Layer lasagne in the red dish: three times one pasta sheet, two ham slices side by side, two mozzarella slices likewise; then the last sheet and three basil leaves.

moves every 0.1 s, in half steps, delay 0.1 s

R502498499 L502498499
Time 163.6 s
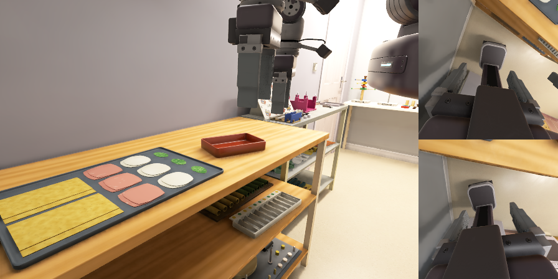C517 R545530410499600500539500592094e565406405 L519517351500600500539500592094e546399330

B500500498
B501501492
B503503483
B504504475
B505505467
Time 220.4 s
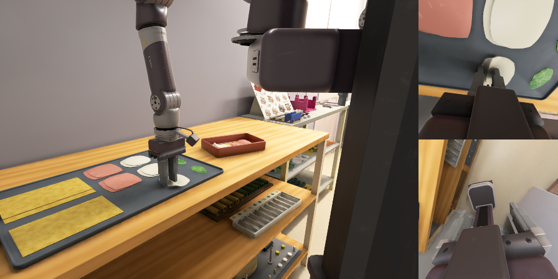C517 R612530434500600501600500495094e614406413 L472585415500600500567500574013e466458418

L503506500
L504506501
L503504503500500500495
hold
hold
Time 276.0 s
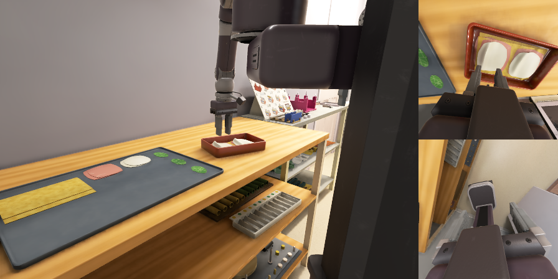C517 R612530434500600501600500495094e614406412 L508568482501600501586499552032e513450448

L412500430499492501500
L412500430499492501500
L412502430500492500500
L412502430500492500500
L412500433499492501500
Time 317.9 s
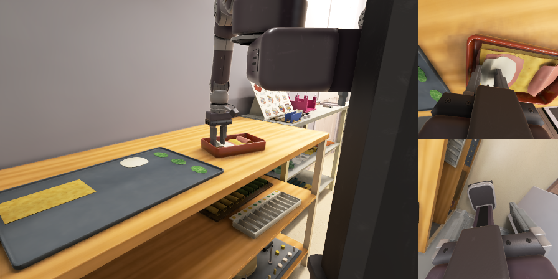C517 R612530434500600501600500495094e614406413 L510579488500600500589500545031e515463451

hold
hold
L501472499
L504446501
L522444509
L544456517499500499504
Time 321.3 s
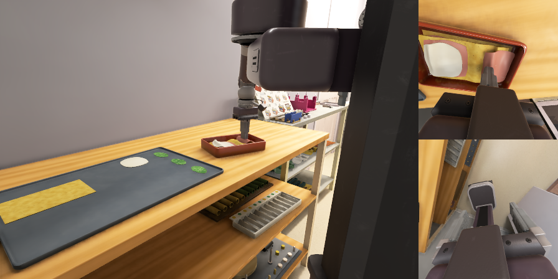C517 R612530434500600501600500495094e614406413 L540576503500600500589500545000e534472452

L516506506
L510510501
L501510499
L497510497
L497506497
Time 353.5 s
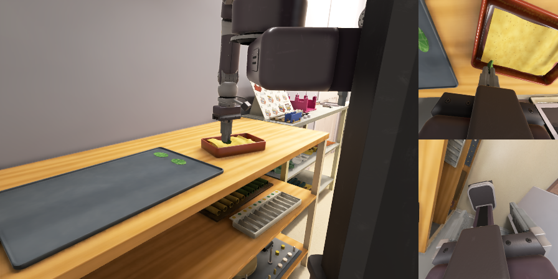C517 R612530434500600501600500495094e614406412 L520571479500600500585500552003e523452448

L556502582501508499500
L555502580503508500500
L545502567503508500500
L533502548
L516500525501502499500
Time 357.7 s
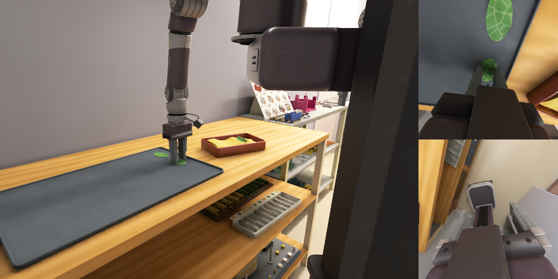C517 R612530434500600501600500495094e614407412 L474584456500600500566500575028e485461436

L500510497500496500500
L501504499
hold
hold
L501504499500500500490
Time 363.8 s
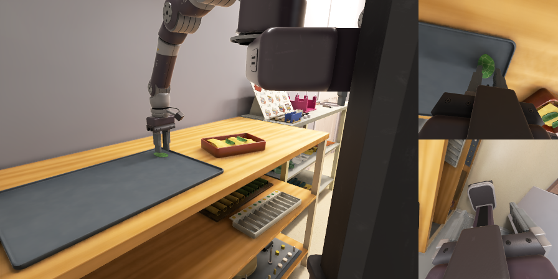C517 R611530434500600501600500495094e615407412 L455584472501600500567500574028e481472435

hold
hold
hold
hold
L501500499500484500500
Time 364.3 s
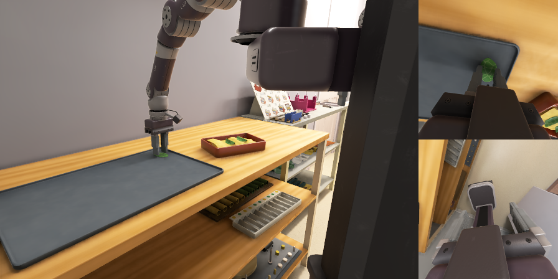C517 R611530434500600501600500495094e614407412 L455584472500600500567500574028e481473435

L503504497500472500500
L503508497500480500500
L503510497
hold
hold
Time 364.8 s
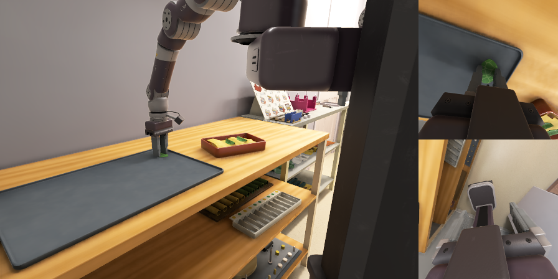C517 R612530434500600501600500495094e614407412 L455585472500600500557500582028e481475435

hold
L503504500500500500490
L503504500500500500490
L504504498500500500494
L504504498500500500491
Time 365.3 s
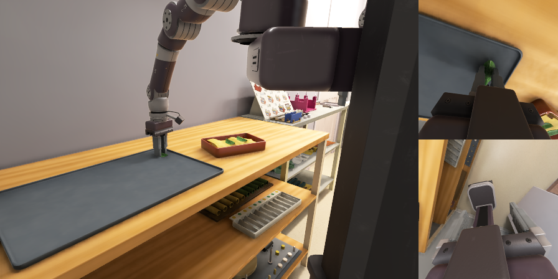C517 R612530434500600501600500495094e614407412 L455585473500600500556500583012e481475435

L506504500
L506504500500502500495
hold
L504504498
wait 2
L519480503
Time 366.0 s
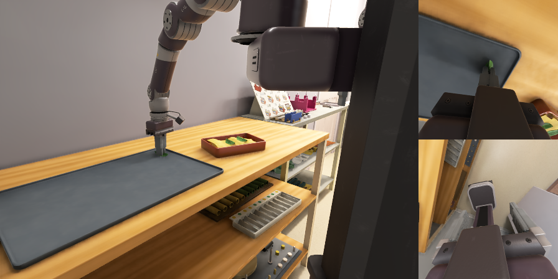C517 R612530434500600501600500495094e614407412 L456585473499600500557500582003e481475436

L533456508
L552444514500506500500
L570448517499514499500
L583458520499522499500
L591472524500528500500
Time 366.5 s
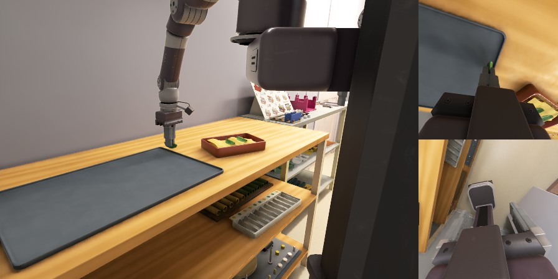C517 R612530434500600501600500495094e614407412 L471574478499600500564500577003e490460441

L597484527500530500500
L598488528500528497500
L597494527500526497500
L597496527500524500500
L597500527500524500500
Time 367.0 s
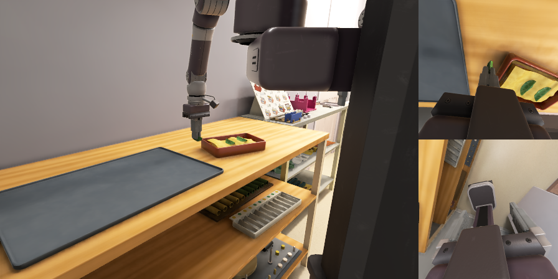C517 R612530434500600501600500495094e614406412 L494571485500600500580500560003e507457446

L594502527501524499500
L578502521501518499500
L558502513501514499500
L532500507
hold
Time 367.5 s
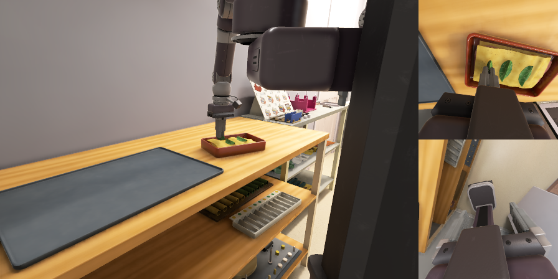C517 R612530434500600501600500495094e614406412 L514572490500600500589500545003e518459449

L500498500500500500500
L499498499
hold
L500500497
L500514497
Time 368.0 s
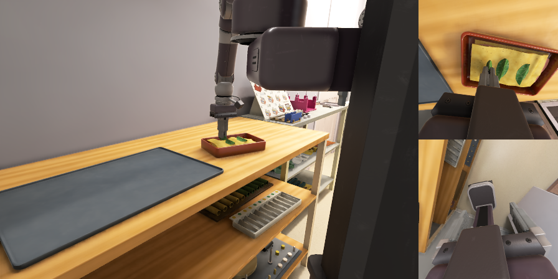C517 R612530434500600501600500495094e614406412 L515573491500600500589500545003e519459449

L500528497
L500532497
L500528500500500500511
L499516499
L498504496501500499514
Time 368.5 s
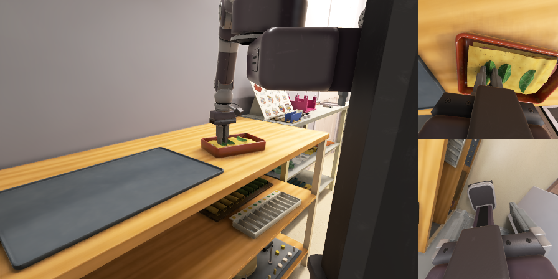C517 R612530434500600501600500495094e614406412 L514580491500600500589500545026e518466449

hold
L498500496
hold
hold
hold
L501474496
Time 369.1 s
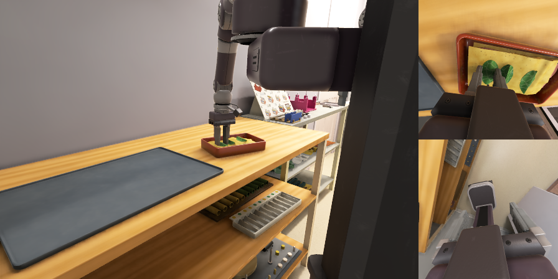C517 R612530434500600501600500495094e614406412 L514580491500600500589499545028e518466449

L501446496
L507424495
L515412489499500501527
Re503500500 L526410483e516412490
L535412478500500500538
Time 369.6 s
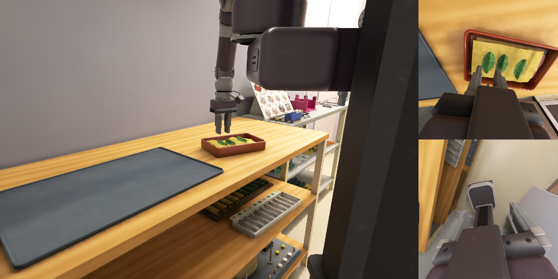C517 R612530434500600501600500495094e614407412 L517560488500600501589500545055e520446447

L544420472
L545428470499500499514
L539440473
L529456480
L516476488
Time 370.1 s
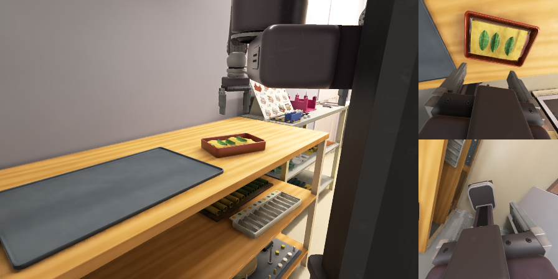C517 R612530434500600501600500495094e614407412 L527544482500600501589499545094e526429441

hold
hold
hold
hold
hold
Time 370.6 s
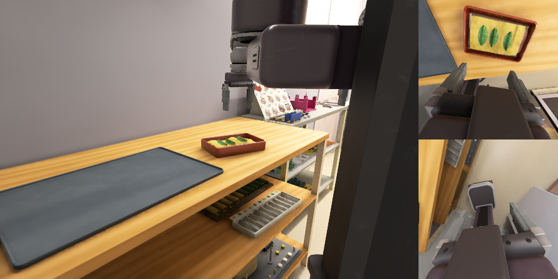C517 R612530434500600501600500495094e614407412 L528542482500600500589499545094e527428441

hold
hold
hold
hold
hold
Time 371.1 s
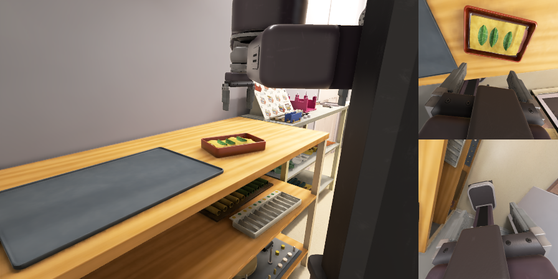C517 R612530434500600501600500495094e614407412 L528542482500600500589499545094e527428441

hold
hold
hold
hold
hold
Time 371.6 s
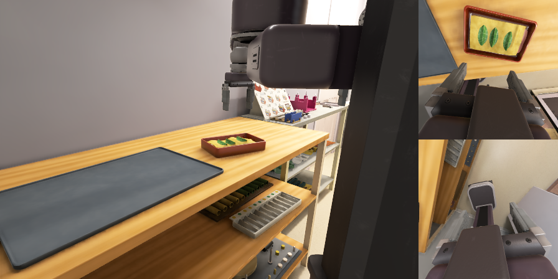C517 R612530434500600501600500495094e614407412 L528542482500600500589499545094e527428441

done
